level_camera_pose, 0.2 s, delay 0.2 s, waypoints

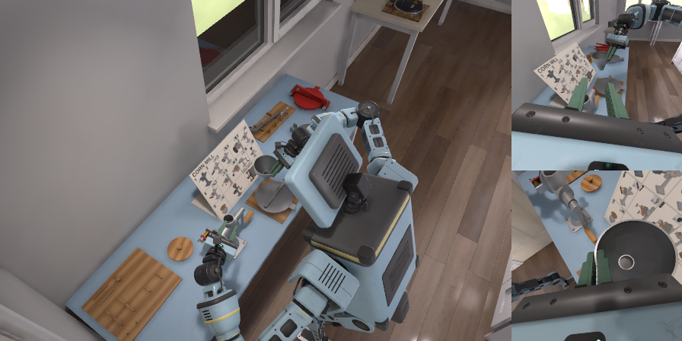R 59 1310 977, -60 72 -37, -52 0 85, 5. L -110 1187 643, 28 22 93, 90 26 -34, 31. Base. Camera 1561, -1 80 60, 100 1 0
R515828494440572463448500585005 L473797411528522593590526466031 B500500500

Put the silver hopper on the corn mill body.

R505816475449572452431500573000 L473797411530521593590526465031
